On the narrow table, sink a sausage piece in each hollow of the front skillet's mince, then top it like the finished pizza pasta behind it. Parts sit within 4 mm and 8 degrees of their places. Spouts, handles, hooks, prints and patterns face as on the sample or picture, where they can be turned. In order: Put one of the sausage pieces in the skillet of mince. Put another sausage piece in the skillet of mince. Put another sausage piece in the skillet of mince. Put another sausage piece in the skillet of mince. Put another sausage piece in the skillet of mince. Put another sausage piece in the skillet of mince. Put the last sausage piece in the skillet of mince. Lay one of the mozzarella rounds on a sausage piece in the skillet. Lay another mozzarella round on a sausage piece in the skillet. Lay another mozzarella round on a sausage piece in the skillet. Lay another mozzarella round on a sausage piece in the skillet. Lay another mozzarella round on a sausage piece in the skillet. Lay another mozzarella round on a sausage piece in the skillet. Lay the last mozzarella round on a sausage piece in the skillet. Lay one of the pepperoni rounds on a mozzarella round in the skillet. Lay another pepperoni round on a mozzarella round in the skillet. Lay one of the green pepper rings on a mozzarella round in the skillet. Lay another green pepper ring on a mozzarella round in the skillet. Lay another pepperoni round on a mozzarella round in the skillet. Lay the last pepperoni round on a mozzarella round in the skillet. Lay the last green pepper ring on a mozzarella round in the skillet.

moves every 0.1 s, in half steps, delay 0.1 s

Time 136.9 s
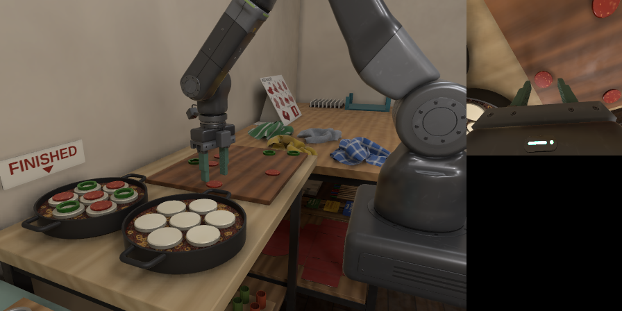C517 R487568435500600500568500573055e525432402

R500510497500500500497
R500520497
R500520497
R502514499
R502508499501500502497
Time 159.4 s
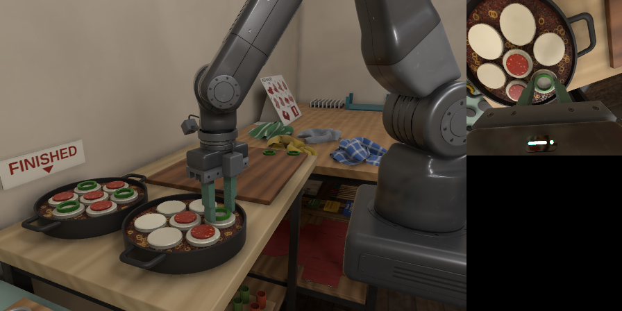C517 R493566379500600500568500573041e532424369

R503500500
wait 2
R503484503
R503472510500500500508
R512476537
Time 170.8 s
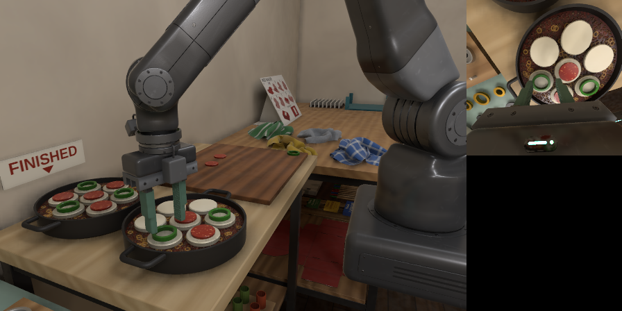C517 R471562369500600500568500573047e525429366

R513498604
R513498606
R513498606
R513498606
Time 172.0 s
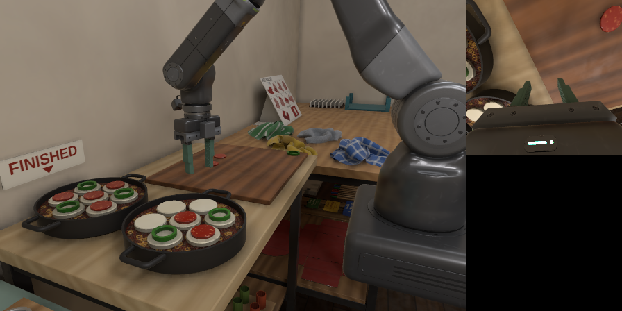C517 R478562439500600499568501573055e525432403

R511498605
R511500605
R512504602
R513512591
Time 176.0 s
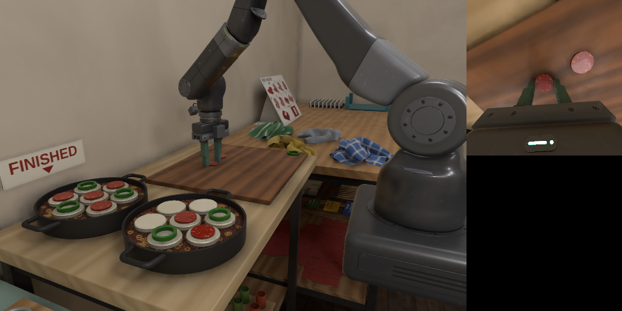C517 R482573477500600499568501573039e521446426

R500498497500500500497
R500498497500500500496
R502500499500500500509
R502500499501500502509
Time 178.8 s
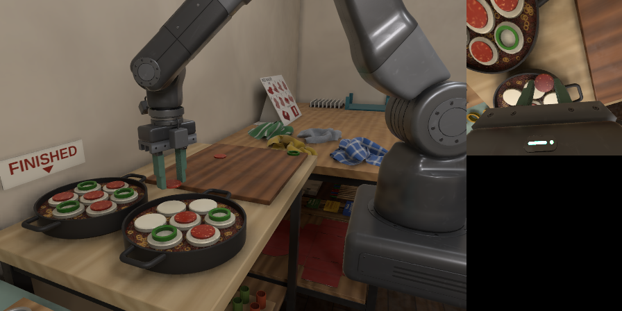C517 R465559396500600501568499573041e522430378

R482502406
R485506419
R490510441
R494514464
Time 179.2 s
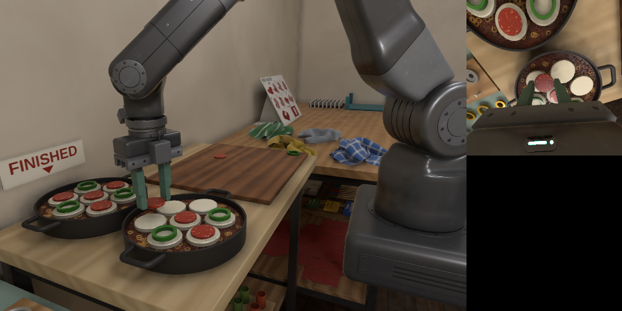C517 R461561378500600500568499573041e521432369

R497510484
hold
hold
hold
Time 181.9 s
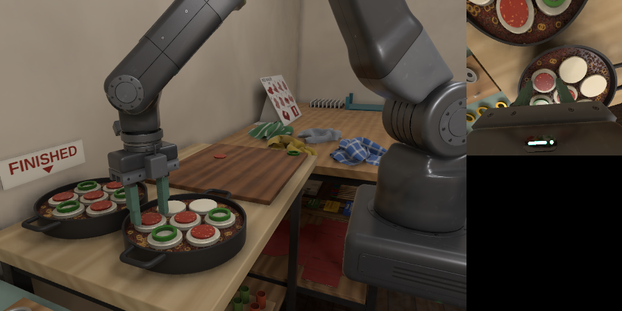C517 R461563377500600500568500573048e519433368

R516486567
R521494589
R525498599
R526498601
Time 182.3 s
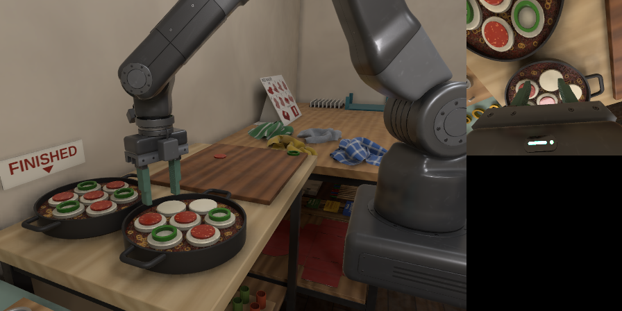C517 R465562395500600500568500573056e521431378

R526498601
R524498602
R524500602
R526500601
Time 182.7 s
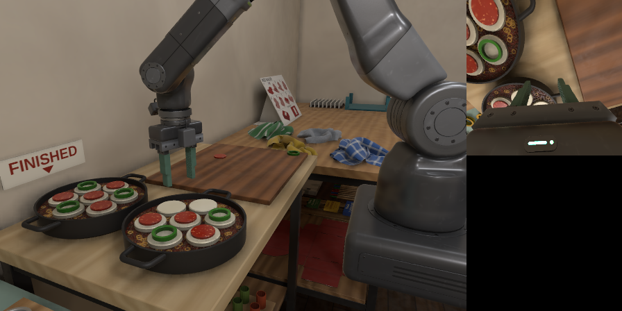C517 R470562418500600500568500573056e522431390

R526498601
R524498602
R524500602
R523500600
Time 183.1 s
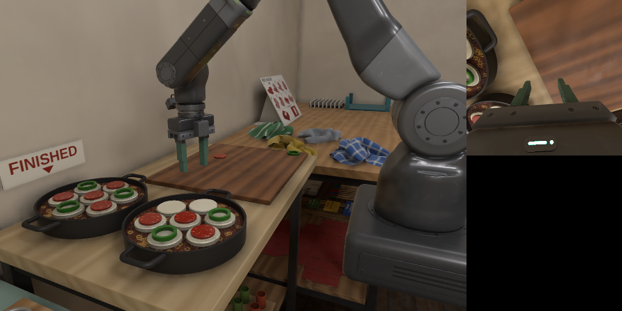C517 R475562440500600500568500573056e523433403

R525498599
R525498599
R523498600
R523500600
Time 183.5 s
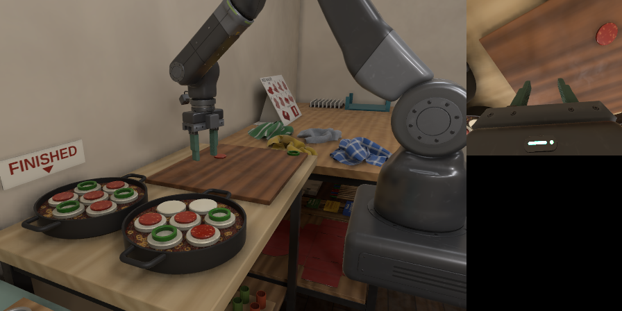C517 R480562463500600500568500573056e524437415

R525500599
R525500599
R523502597
R520510587
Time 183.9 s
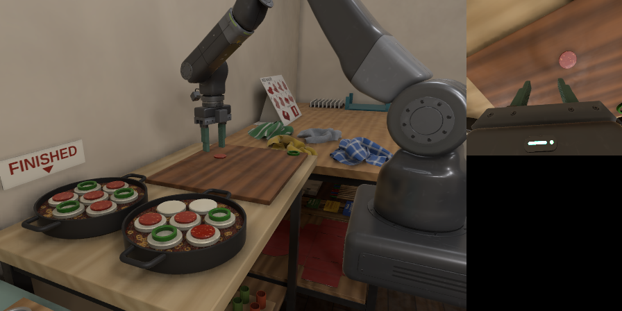C517 R486562485500600500568500573056e526443428

R517518571
R511524545
R506526523
R502516506
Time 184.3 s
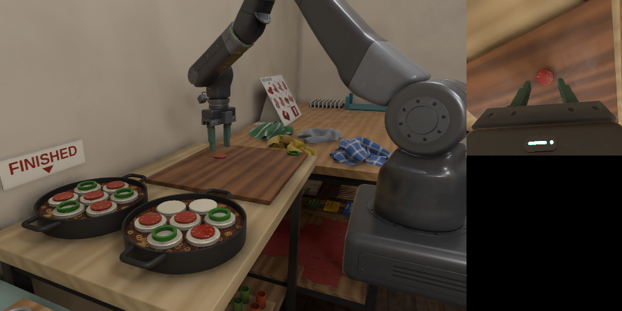C517 R488568497500600500568500573056e525450436

hold
hold
hold
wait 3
R501498494
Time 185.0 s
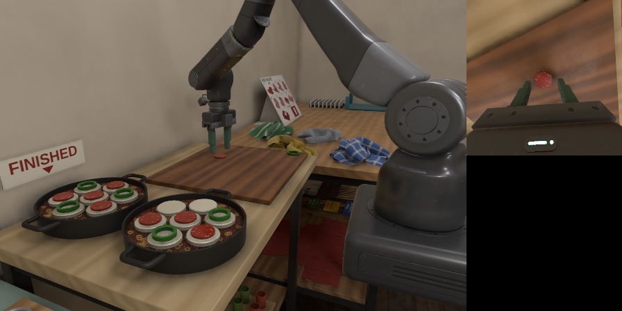C517 R488568497500600500568500573056e525450436

hold
hold
hold
R500510497500500500497
R502520496
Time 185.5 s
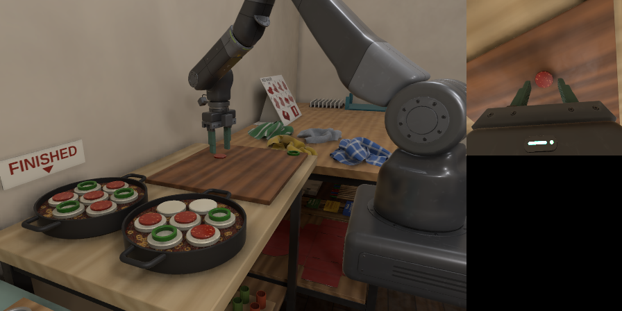C517 R488568497500600500568500573056e525450436

R502522496
R500514497
R500506497501500502497
hold
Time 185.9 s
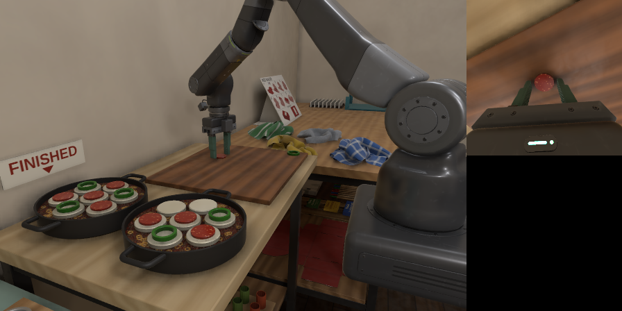C517 R488573497500600500568500573049e524452437

R502498499500500500497
hold
R500498497500500500497
hold
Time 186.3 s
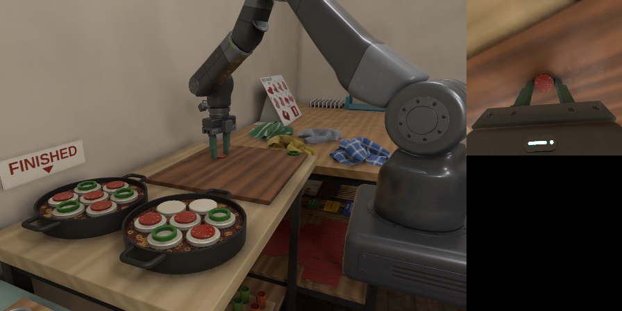C517 R488573497500600500568500573043e524452437

R500498497500500500497
hold
hold
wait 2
R502484499
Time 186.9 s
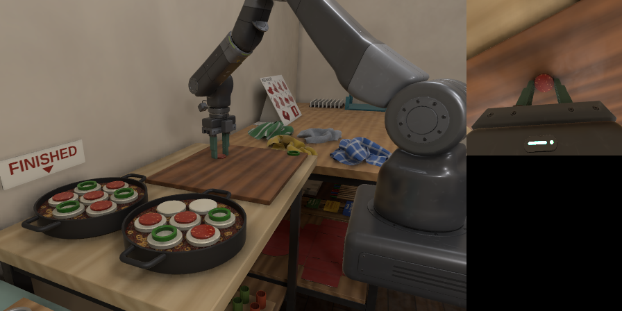C517 R488573496500600500568500573041e524452437

R502466496
R500450482
R499444462
R499454436
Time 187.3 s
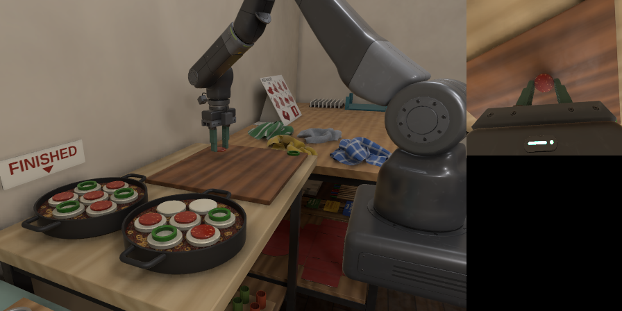C517 R488563493500600500568500573041e526446432

R498470413
R495484400
R495492400
R497498399
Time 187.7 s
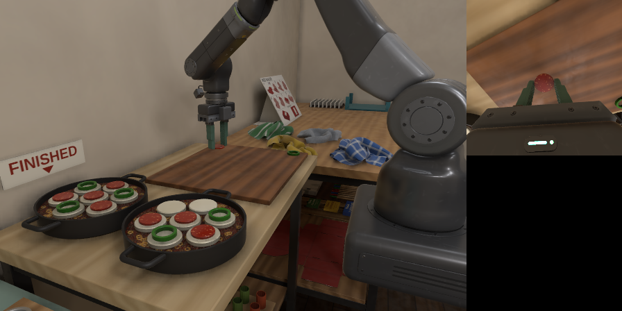C517 R487559472500600500568500573041e528437419

R497500399
R497498399
R497498399
R497498399
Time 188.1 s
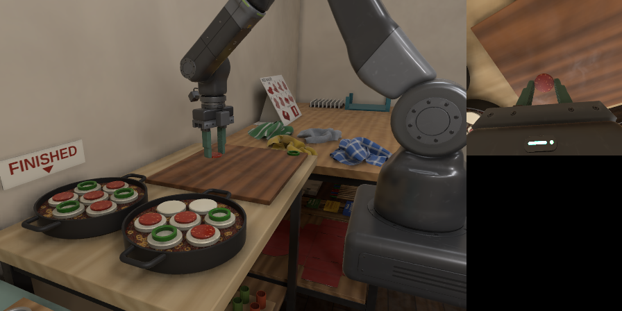C517 R486559450500600500568500573041e529431407

R498498400
R498498400
R495498400
R497500399
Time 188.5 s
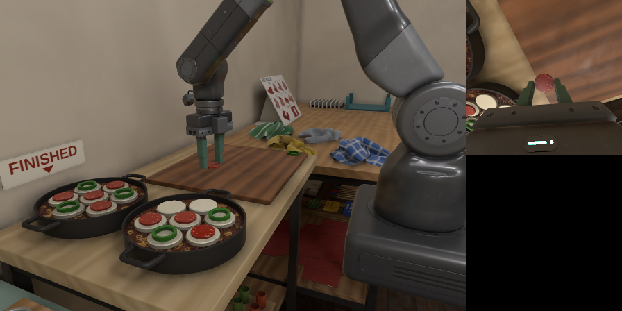C517 R485559428500600500568500573041e530427395

R498500400
R498498400
R497500402
R497502412
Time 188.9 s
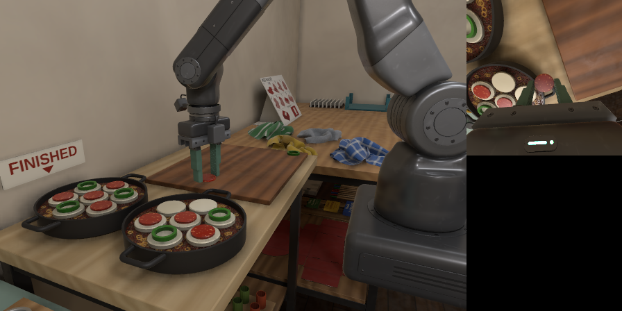C517 R484559406500600501568500573041e532425383

R500506425
R499512446
R500514466
R501508486
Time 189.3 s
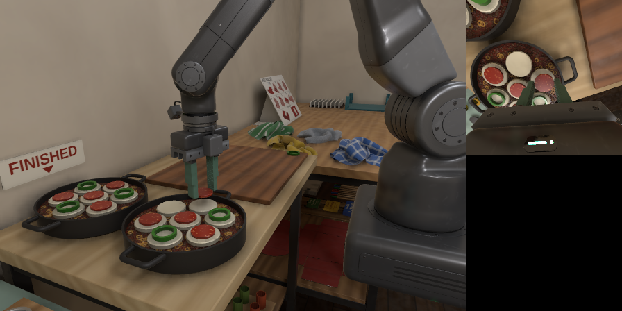C517 R483562393500600500568500573041e530425377

hold
hold
hold
hold
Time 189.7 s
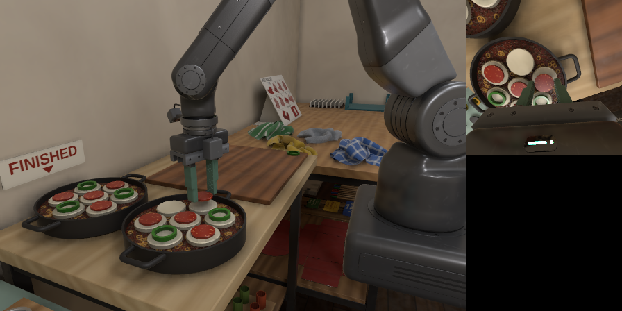C517 R483562392500600500568500573041e530425377

R501500502
hold
hold
R501498502
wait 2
R503508500
R503518500
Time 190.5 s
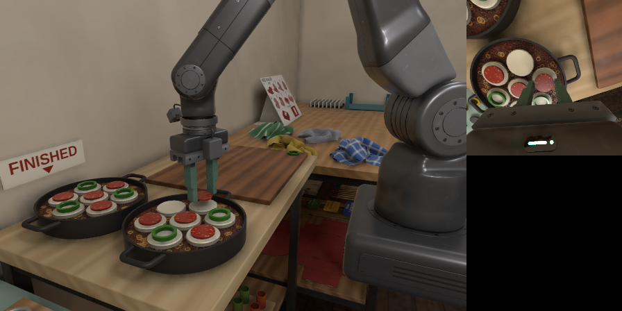C517 R483563393500600500568500573041e529426377

R502518499
R502514499500500500506
hold
hold
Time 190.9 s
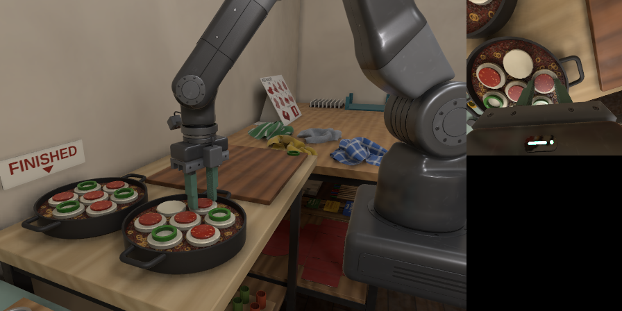C517 R483566393500600500568500573041e527427377

hold
hold
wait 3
R504484502
R508472509500500500508
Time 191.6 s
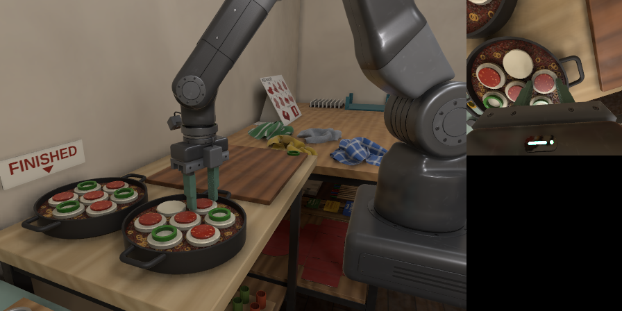C517 R483565393500600500568500573047e528427377

R522476533
R538488559
R549496579
R554498588
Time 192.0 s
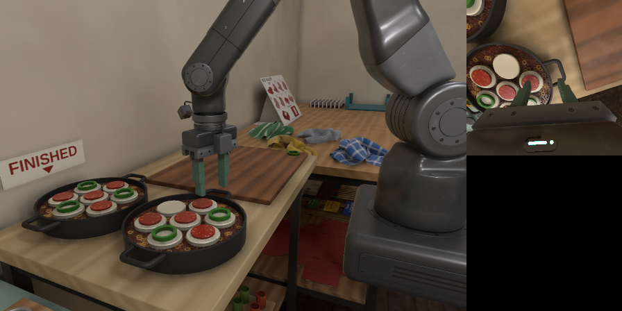C517 R491562404500600500568500573055e533424383

R558498592
R558498592
R558500592
R556500593
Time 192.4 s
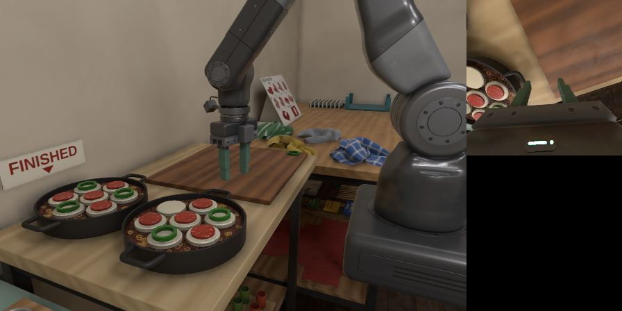C517 R503562425500600499568501573055e538423394

R556500593
R557500591
R557500591
R556500593
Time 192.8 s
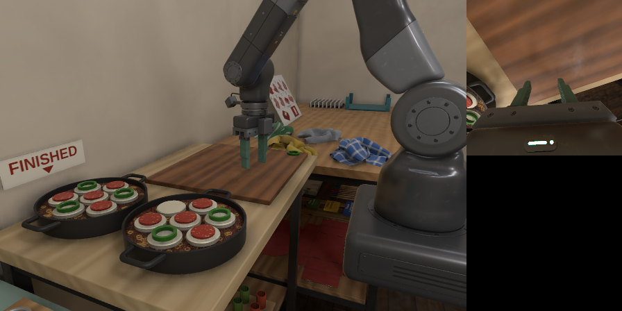C517 R515562445500600499568501573055e542424406

R556500593
R555498592
R557500591
R558500592
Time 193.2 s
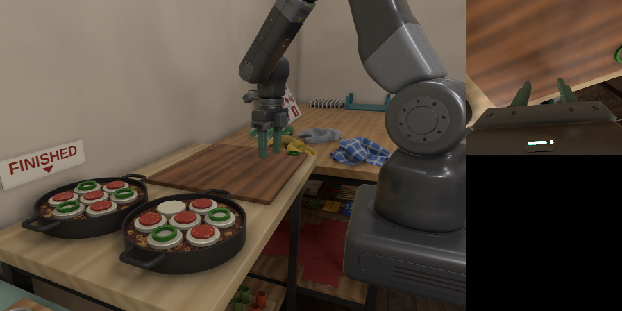C517 R528562466500600499568501573055e547426418

R557500591
R557498591
R557500591
R554502590
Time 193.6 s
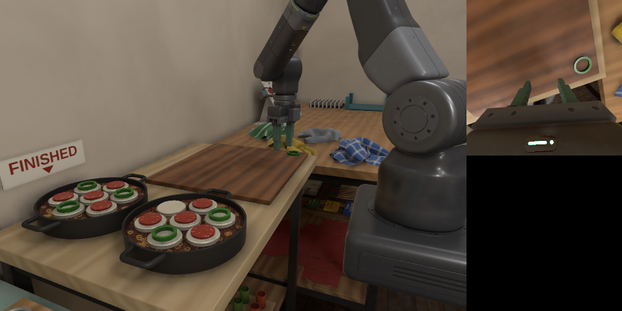C517 R540562486500600499568501573055e553431431

R548510580
R539518563
R526524541
R514526520
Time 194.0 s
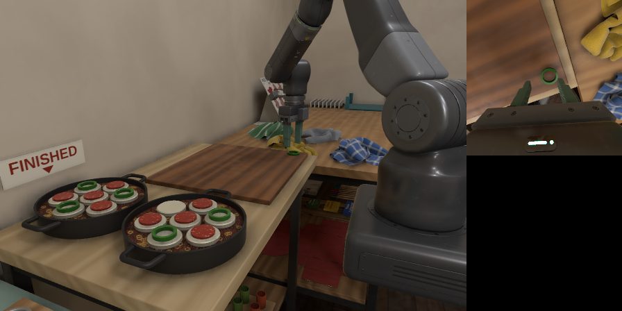C517 R549566501500600499568500573055e556437441

R505516506
R503504500
hold
hold
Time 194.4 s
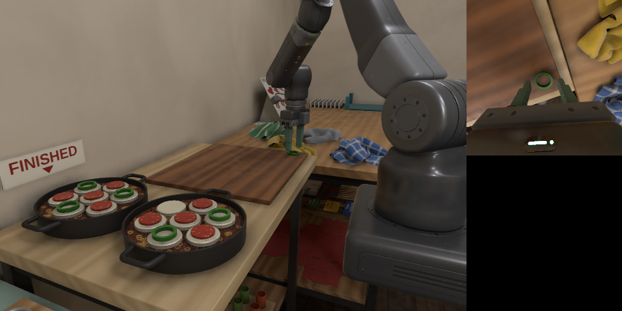C517 R550568502500600500568500573055e556438443

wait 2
R499498496
hold
R499498496
hold
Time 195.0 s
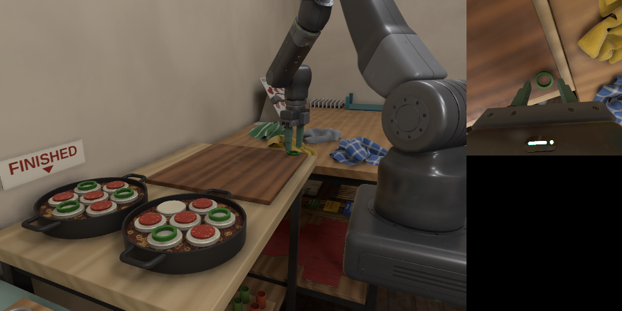C517 R550568502500600500568500573055e556438443

hold
hold
R503510497500500500497
R503520497
R503520497
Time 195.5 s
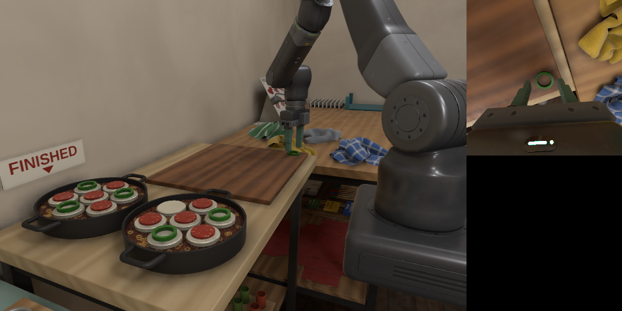C517 R550570502500600500568500573055e556440444

R500514497501500502497
hold
R500502497500500500497
hold
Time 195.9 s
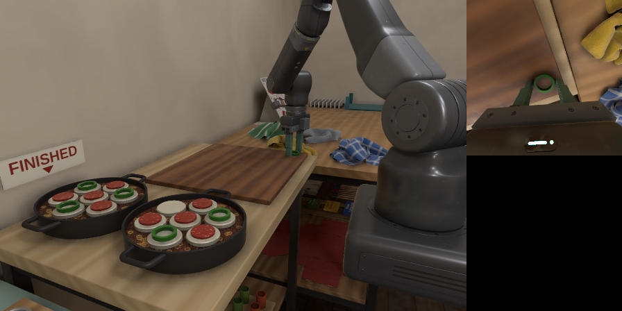C517 R550573502500600500568500573046e555441445

R502498499500500500497
hold
R500498497500500500497
R500498497
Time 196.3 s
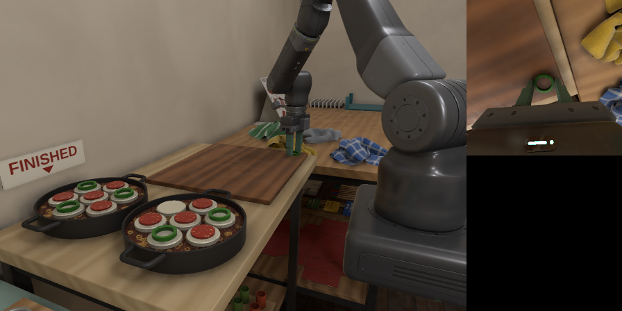C517 R550573502500600500568500573041e555441445

hold
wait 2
R500482497
R499464496
R490448482
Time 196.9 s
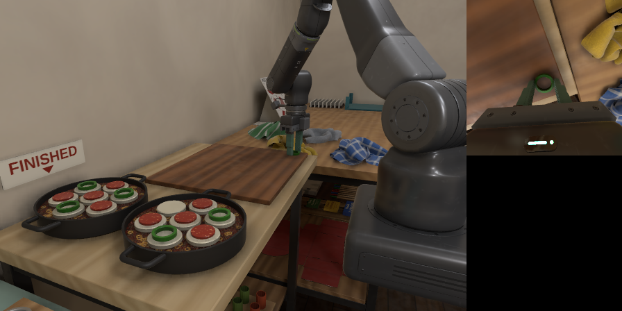C517 R550570502500600500568500573040e556439443

R476442465
R458456439
R442474421
R437488412
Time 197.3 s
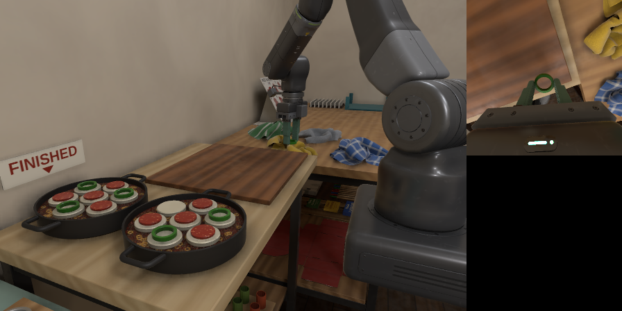C517 R543560492500600500568500573040e554431431

R437496412
R437498412
R436498410
R436498410
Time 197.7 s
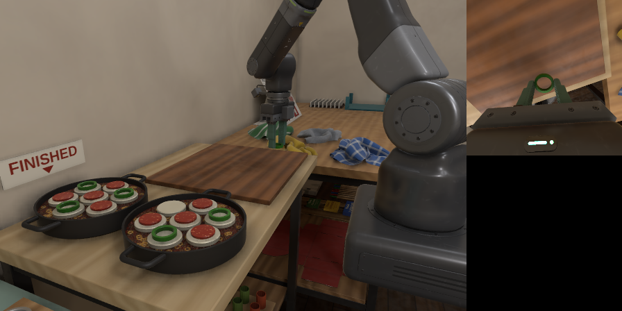C517 R529559473500600500568500573040e548426419

R437498412
R437498412
R436498413
R437500412
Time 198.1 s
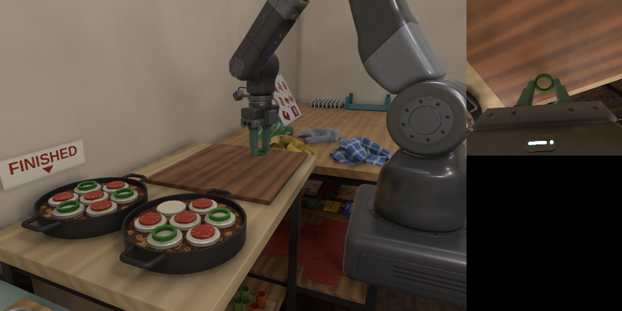C517 R514559453500600500568500573040e542424408

R436500410
R436498410
R436498413
R436498413
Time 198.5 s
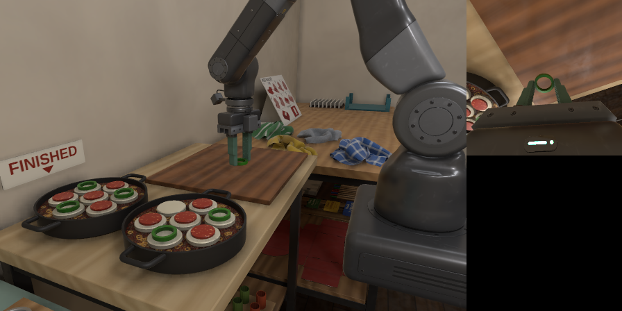C517 R500559434500600500568500573040e537424397

R436500413
R436500413
R436498413
R436498413
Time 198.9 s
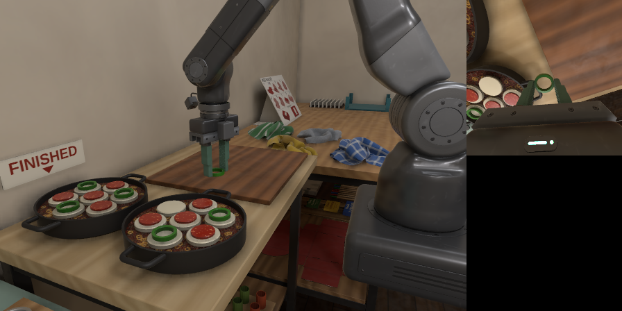C517 R485559414500600500568500573040e531425386

R437500414
R444504422
R452506433
R466510453
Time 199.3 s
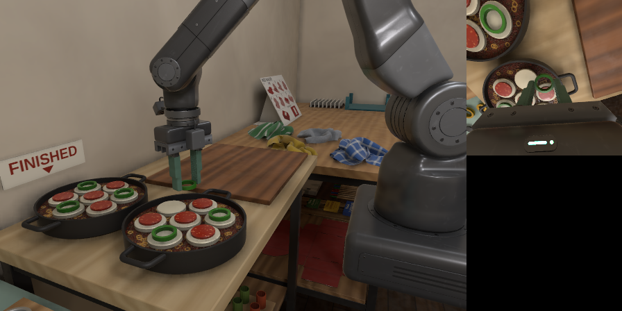C517 R472560396500600500568500573040e525428377

R480514473
R493510488
R500502497
hold
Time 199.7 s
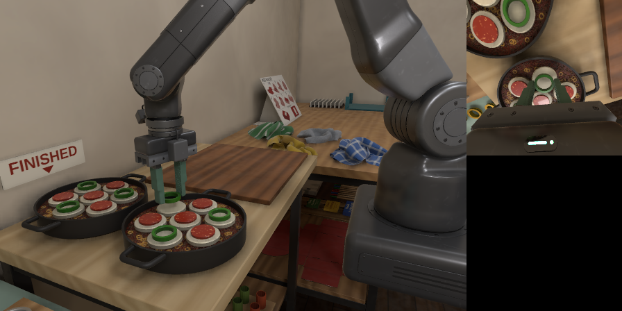C517 R468562390500600500568500573040e522430376

hold
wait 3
R503498503
hold
hold
